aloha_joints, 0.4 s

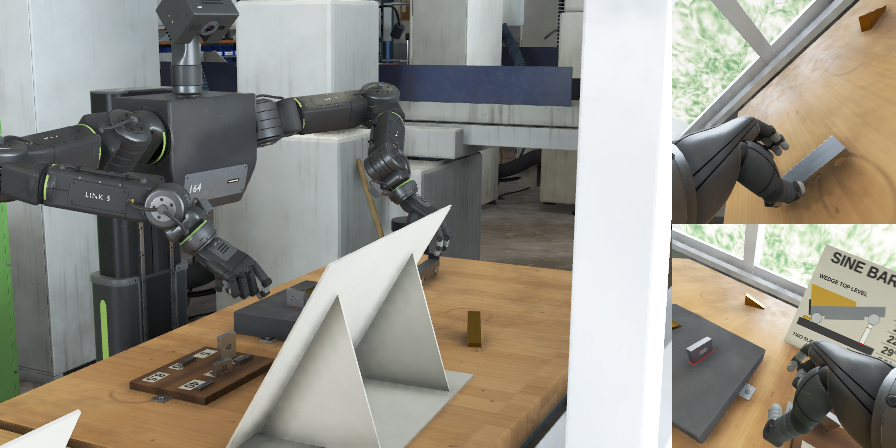R joints 47 88 -59 120 81 -38 34, 454 -302 88, -4 36 -93, 99 11 0, 30, tips 13 10 91, 13 68 92, 5 37 62, -8 34 56, -18 33 50. L joints 107 65 -125 127 44 -64 89, 476 260 67, 0 0 -100, -98 -20 0, 44, tips 12 -11 104, 18 -67 106, 3 -68 105, -10 -68 102, -23 -69 92. Torso joints 738. Base. Camera 1479 -1513 525, -56 81 -19, 82 57 -1
[1.868, 1.137, -2.186, 2.223, 0.762, -1.111, 1.555, 0.55, 0.012, -0.011, 0.104, 0.018, -0.067, 0.106, 0.003, -0.068, 0.105, -0.010, -0.068, 0.102, -0.023, -0.069, 0.092, 0.819, 1.533, -1.038, 2.095, 1.420, -0.664, 0.594, 0.38, 0.013, 0.010, 0.091, 0.013, 0.068, 0.092, 0.005, 0.037, 0.062, -0.008, 0.034, 0.056, -0.018, 0.033, 0.050, 0.738, 0.000, 0.000, 0.000]

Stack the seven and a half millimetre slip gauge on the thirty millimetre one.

[1.868, 1.136, -2.186, 2.222, 0.762, -1.111, 1.555, 0.55, 0.012, -0.011, 0.104, 0.018, -0.068, 0.106, 0.003, -0.068, 0.105, -0.010, -0.068, 0.102, -0.023, -0.069, 0.092, 0.770, 1.644, -1.059, 1.959, 1.378, -0.643, 0.332, 0.38, 0.013, 0.010, 0.091, 0.013, 0.069, 0.092, 0.005, 0.037, 0.062, -0.008, 0.034, 0.055, -0.018, 0.033, 0.050, 0.738, 0.000, 0.000, 0.000]
